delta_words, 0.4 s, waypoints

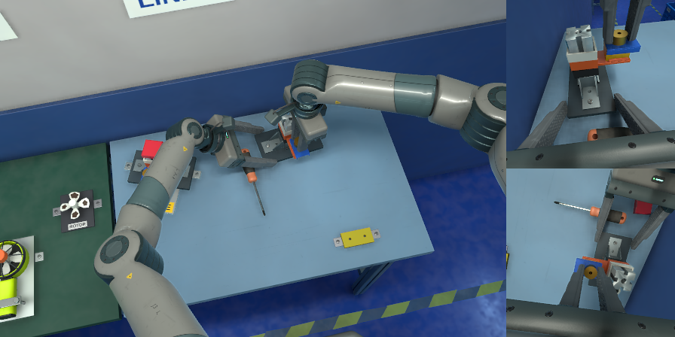R 86 1009 556, -2 100 5, -37 -5 93, 25. L 0 1104 594, 71 66 24, 32 0 -95, 94. Base. Camera 1123, -3 90 43, 100 3 0

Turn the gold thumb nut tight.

R right 0 tipnear 1 cw 60 tipleft 3 close 5 L right 0 tipaway 0 close 6 B500500500
